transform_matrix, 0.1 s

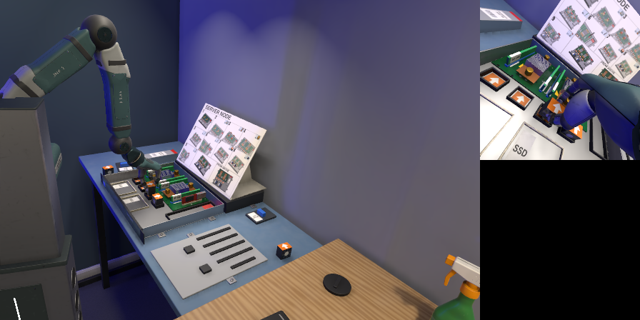R 236 -384 909, 7 1 -100, 28 -96 1, 12, tips 16 28 124, 16 64 126, 7 45 63. Base. Camera -938 -300 1548, 86 -33 -40, -32 -94 9
matrix: 0.956 0.284 0.075 0.236 0.284 -0.959 0.011 -0.384 0.075 0.011 -0.997 0.909; gripper: 0.012; thumb: 0.016 0.028 0.124; index: 0.016 0.064 0.126; middle: 0.007 0.045 0.063
base: 0.000 0.000 0.000

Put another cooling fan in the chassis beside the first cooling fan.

matrix: 0.951 0.303 0.060 0.236 0.303 -0.953 0.008 -0.384 0.060 0.010 -0.998 0.908; gripper: 0.000; thumb: 0.019 0.052 0.116; index: 0.019 0.041 0.117; middle: 0.007 0.045 0.064
